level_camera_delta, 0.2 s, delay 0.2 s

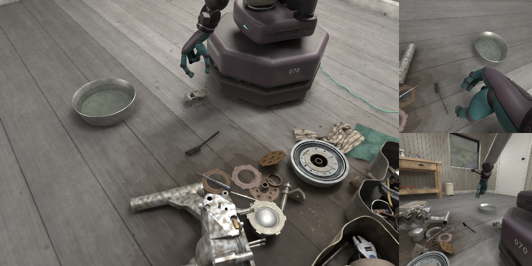R -6 547 821, 26 92 -31, -94 31 12, 41, tips 15 18 124, 24 74 125, 6 75 125, -10 40 66, -22 39 59. Camera 844, 0 72 69, 100 1 0

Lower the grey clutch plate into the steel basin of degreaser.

R581543403480538472499t500500500i500501500m500499500r500500500l501500500
